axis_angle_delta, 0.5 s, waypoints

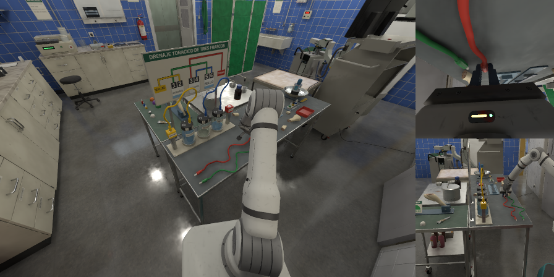R 691 -287 26, 33 -52 -79, 87 50 3, 14. Base. Camera 6 138 700, 72 -10 -69, -14 -99 0

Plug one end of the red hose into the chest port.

position: 1.2 1.3 7.7; rotation: 0.79 -0.18 -0.59 25.7; gripper: 0.0
base: 0.0 0.0 0.0
